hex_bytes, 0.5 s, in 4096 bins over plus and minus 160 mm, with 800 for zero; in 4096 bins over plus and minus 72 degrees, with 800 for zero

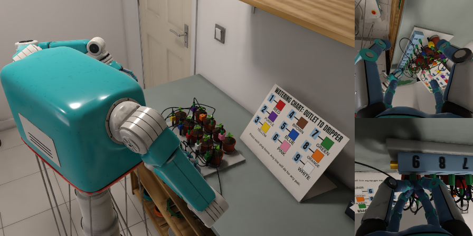R 61 936 973, 65 57 51, -11 -59 80, 1, tips 0 -6 119, 5 0 118, 0 8 121, -10 0 121. L -238 765 1291, 52 84 -16, 1 18 98, 99, tips 0 56 123, 56 0 123, 0 -56 123, -56 0 124. Base. Camera 1003, 0 59 81, 100 0 0

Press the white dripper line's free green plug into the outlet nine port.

7BA84C7CC800800800FFF80080080080080080080080080080080080080080080080080080035F800800800800800800800800800800800800800800800
